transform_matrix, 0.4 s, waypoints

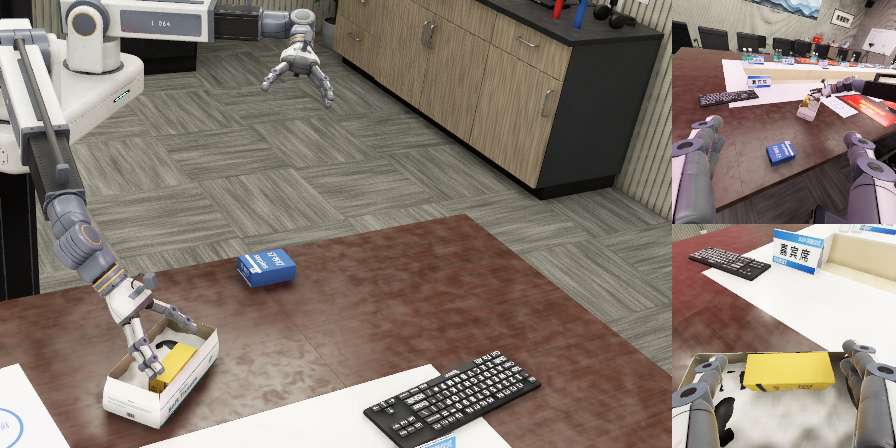R 604 -582 105, 78 -6 -62, -6 -100 2, 126, tips 0 -72 146, 12 71 147, -12 71 147. L 609 77 365, 26 -90 -34, -94 -32 12, 126, tips 0 75 145, 12 -74 147, -12 -74 147. Camera 1098 -1781 1119, -17 86 -49, 96 26 12
right matrix: 0.621 -0.065 0.781 0.604 -0.023 -0.998 -0.065 -0.582 0.783 0.022 -0.621 0.105; gripper: 0.126; thumb: 0.000 -0.072 0.146; index: 0.012 0.071 0.147; middle: -0.012 0.071 0.147
left matrix: 0.218 -0.940 0.264 0.609 -0.286 -0.320 -0.903 0.077 0.933 0.121 -0.339 0.365; gripper: 0.126; thumb: 0.000 0.075 0.145; index: 0.012 -0.074 0.147; middle: -0.012 -0.074 0.147

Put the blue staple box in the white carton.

right matrix: 0.711 0.287 0.641 0.605 0.344 -0.938 0.039 -0.506 0.613 0.192 -0.766 0.125; thumb: 0.000 -0.074 0.146; index: 0.012 0.073 0.147; middle: -0.012 0.073 0.147
left matrix: 0.263 -0.874 0.410 0.617 -0.246 -0.471 -0.847 0.172 0.933 0.122 -0.338 0.365
